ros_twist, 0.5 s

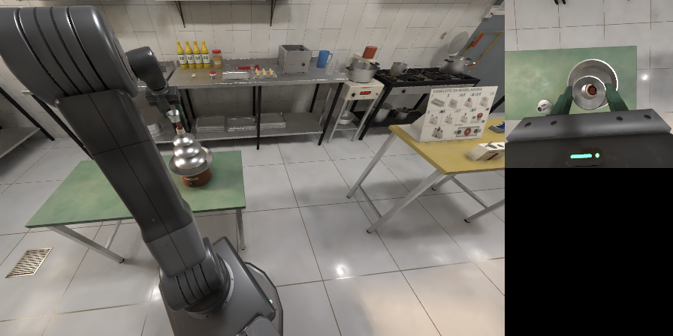R 625 -191 1124, 32 -17 -93, -49 -87 0, 56. Base. Camera -106 -50 1484, 54 -42 -72, -61 -79 0

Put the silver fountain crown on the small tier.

twist: {linear: {x: -0.008, y: -0.004, z: -0.061}, angular: {x: 0.00, y: 0.00, z: 0.00}}
gripper: {position: 0.045}
cmd_vel: {linear: {x: 0.000, y: 0.000}, angular: {z: 0.000}}
